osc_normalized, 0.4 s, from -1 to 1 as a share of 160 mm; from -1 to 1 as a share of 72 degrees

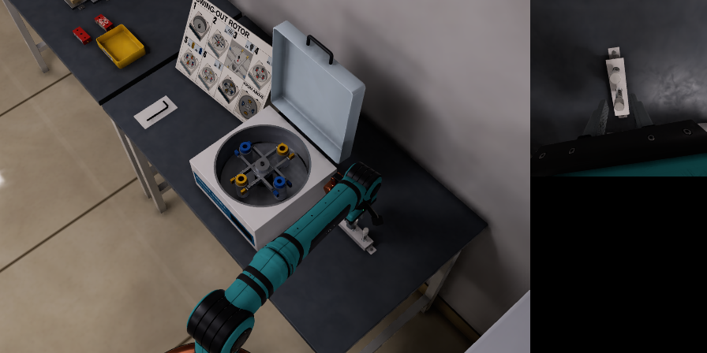R 540 475 84, 0 -1 -100, -76 -64 0, 38. Base. Camera 286 -316 1709, 0 51 -86, 99 -9 -5

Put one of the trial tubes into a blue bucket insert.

[-0.004, -0.003, -0.005, 0.003, -0.005, 0.000, 1.00, 0.000, 0.000, 0.000]
